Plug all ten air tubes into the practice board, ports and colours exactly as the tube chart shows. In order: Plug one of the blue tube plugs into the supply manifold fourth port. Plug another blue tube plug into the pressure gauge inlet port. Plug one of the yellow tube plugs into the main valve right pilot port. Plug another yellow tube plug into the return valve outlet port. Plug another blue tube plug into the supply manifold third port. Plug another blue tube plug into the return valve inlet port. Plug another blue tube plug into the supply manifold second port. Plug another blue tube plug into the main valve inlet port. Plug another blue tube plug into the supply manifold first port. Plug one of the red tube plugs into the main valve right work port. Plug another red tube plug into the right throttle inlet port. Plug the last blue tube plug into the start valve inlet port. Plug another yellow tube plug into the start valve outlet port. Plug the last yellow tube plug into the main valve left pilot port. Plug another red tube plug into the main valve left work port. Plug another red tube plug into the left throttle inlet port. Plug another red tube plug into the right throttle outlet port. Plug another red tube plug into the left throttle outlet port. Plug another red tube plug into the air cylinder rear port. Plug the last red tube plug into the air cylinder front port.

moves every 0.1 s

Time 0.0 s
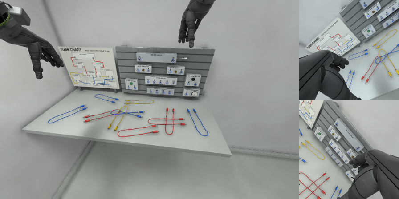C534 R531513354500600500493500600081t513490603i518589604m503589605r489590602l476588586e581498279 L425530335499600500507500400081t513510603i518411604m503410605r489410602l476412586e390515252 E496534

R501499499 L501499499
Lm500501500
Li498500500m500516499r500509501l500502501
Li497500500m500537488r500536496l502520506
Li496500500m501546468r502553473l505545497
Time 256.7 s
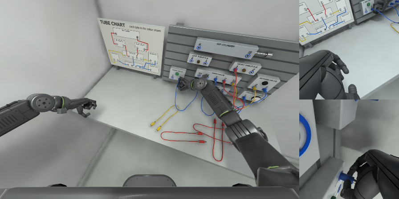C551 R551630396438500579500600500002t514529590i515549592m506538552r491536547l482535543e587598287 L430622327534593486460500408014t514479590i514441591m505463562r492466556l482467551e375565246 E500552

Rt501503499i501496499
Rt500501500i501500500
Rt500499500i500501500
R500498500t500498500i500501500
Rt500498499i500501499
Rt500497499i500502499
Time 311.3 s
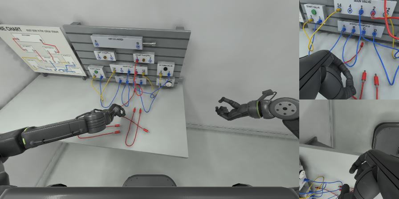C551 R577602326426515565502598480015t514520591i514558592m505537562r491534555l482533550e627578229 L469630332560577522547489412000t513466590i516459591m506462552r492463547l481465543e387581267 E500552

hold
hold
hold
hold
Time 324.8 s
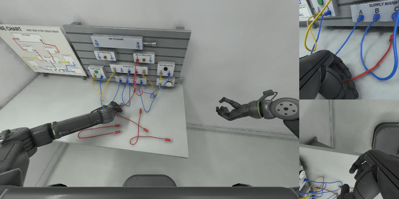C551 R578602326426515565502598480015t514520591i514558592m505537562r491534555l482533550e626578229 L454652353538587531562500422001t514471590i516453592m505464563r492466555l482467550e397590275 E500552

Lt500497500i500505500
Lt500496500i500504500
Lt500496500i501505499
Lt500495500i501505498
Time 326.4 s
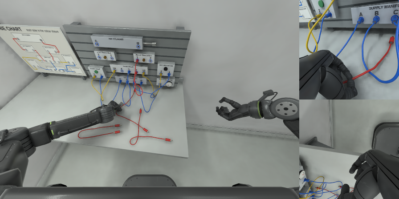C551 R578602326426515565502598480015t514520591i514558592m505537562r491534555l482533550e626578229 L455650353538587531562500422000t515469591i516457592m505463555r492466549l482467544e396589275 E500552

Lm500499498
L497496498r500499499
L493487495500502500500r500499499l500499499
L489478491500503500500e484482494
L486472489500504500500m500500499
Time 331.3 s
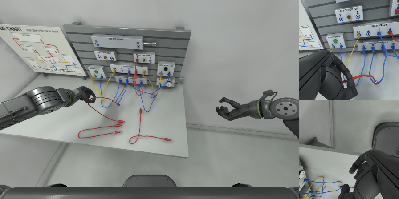C551 R578602326426515565502598480015t514520591i514558592m505537562r491534555l482533550e627578229 L437604335546587518535501406000t515469591i516457592m505463552r491464547l482465543e374557250 E500552

L501498502
hold
hold
hold
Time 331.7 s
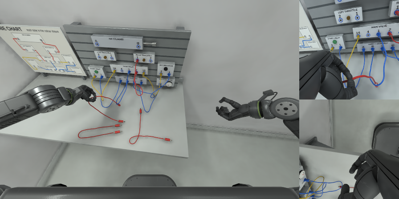C551 R578602326426515565502598480015t514520591i514558592m505537562r491534555l482533550e627578229 L438604336546587518535501406000t515469591i516457592m505463552r491464547l482465543e375557250 E500552

hold
hold
hold
hold
hold
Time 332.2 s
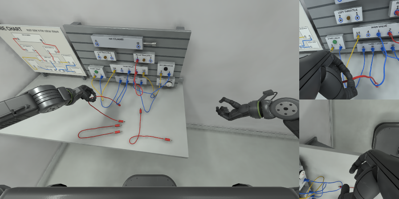C551 R578602326426515565502598480015t514520591i514558592m505537562r491534555l482533550e627578229 L438604336546587518535501406000t515469591i516457592m505463552r491464547l482465543e375557250 E500552

hold
hold
hold
hold
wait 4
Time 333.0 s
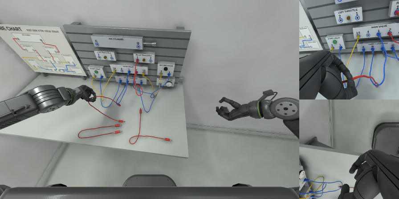C551 R578602326426515565502598480015t514520591i514558592m505537562r491534555l482533550e627578229 L438604336546587518535501406000t515469591i516457592m505463552r491464547l482465543e375557250 E500552

hold
hold
hold
hold
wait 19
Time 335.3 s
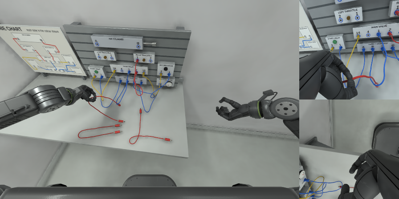C551 R578602326426515565502598480015t514520591i514558592m505537562r491534555l482533550e627578229 L438604336546587518535501406000t515469591i516457592m505463552r491464547l482465543e375557250 E500552

hold
L502500506
L504500512500501500500e503503513
L506496516500502500500
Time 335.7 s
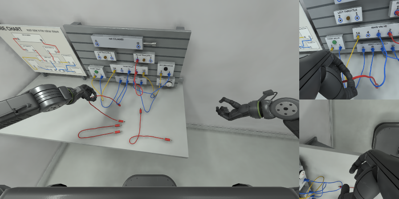C551 R578602326426515565502598480015t514520591i514558592m505537562r491534555l482533550e627578229 L438604338546587518535501406000t515469591i516457592m505463552r491464547l482465543e375558252 E500552

L506491516
L505486511500502500500
L503481507500502500500
L501479502
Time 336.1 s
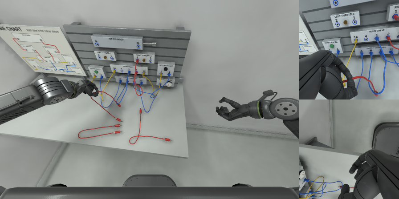C551 R578603326426515565502598480015t514520591i514558592m505537562r491534555l482533550e627578229 L440601342546587516532501405000t515469591i516457592m505463552r491464547l482465543e376558256 E500552

L500479499
L500484498
hold
hold
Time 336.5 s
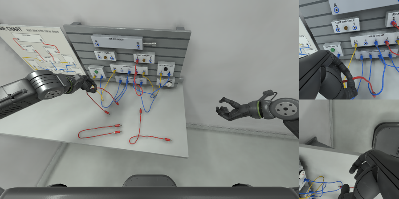C551 R578603326426515565502598480015t514520591i514558592m505537562r491534555l482533550e627578229 L440596342546587516532501405000t515469591i516457592m505463552r491464547l482465543e376557256 E500552

hold
hold
hold
hold
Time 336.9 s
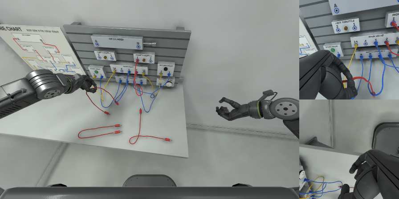C551 R578603326426515565502598480015t514520591i514558592m505537562r491534555l482533550e627578229 L440595342546587516532501405000t515469591i516457592m505463552r491464547l482465543e376557256 E500552

hold
hold
hold
hold
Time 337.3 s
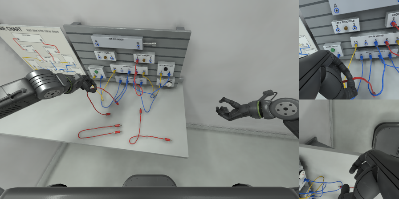C551 R578603326426515565502598480015t514520591i514558592m505537562r491534555l482533550e627578229 L440595342546587516532501405000t515469591i516457592m505463552r491464547l482465543e376557256 E500552

hold
hold
hold
hold
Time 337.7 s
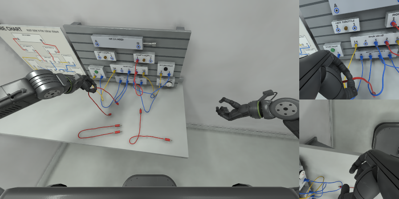C551 R578603326426515565502598480015t514520591i514558592m505537562r491534555l482533550e627578229 L440595342546587516532501405000t515469591i516457592m505463552r491464547l482465543e376557256 E500552

hold
hold
hold
hold
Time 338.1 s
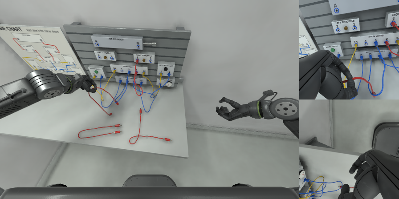C551 R578603326426515565502598480015t514520591i514558592m505537562r491534555l482533550e627578229 L440595342546587516532501405000t515469591i516457592m505463552r491464547l482465543e376557256 E500552

hold
hold
hold
hold
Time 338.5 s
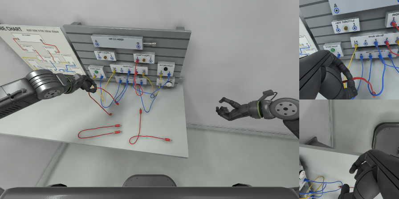C551 R578603326426515565502598480015t514520591i514558592m505537562r491534555l482533550e627578229 L440595342546587516532501405000t515469591i516457592m505463552r491464547l482465543e376557256 E500552

L503500506500499500500
L506500513500497500500
L509500520500496500500
L510500522500495500500
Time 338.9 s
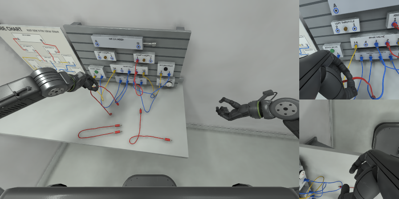C551 R578603326426515565502598480015t514520591i514558592m505537562r491534555l482533550e627578229 L441596346546587517534500406000t515469591i516457592m505463552r491464547l482465543e377559260 E500552

L511499523501496500500
L511499521501496500500
L508499515
hold
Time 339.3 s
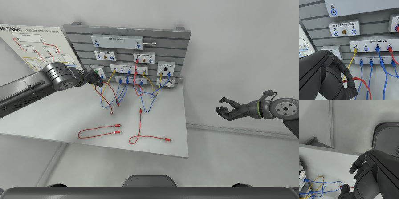C551 R578603326426515565502598480015t514520591i514558592m505537562r491534555l482533550e627578228 L445596353545587519538501407000t515469591i516457592m505463552r491464547l482465543e381561267 E500552

hold
hold
hold
hold
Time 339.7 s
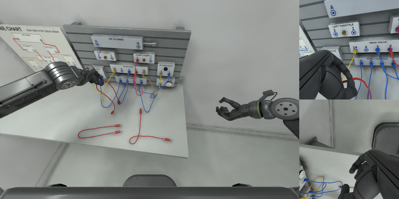C551 R578603326426515565502598480015t514520591i514558592m505537562r491534555l482533550e627578229 L445596354545587520538501408000t515469591i516457592m505463552r491464547l482465543e381562268 E500552

hold
hold
hold
hold
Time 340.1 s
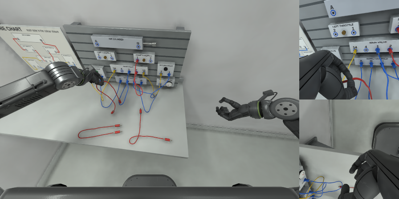C551 R578603326426515565502598480015t514520591i514558592m505537562r491534555l482533550e627578229 L445596354545587520538501408000t515469591i516457592m505463552r491464547l482465543e381562268 E500552

hold
hold
hold
hold
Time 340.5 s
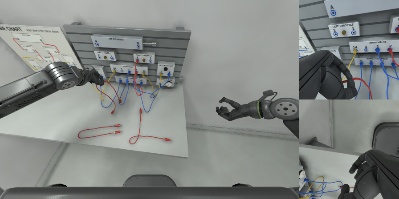C551 R578603326426515565502598480015t514520591i514558592m505537562r491534555l482533550e627578229 L445596354545587520538501408000t515469591i516457592m505463552r491464547l482465543e381562268 E500552

hold
hold
hold
hold
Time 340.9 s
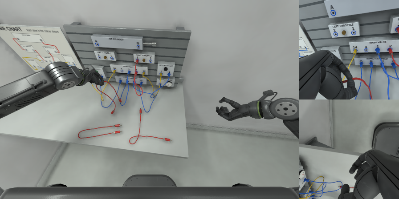C551 R578603326426515565502598480015t514520591i514558592m505537562r491534555l482533550e627578229 L445596354545587520538501408000t515469591i516457592m505463552r491464547l482465543e381562268 E500552

hold
hold
L501491498
L501482497
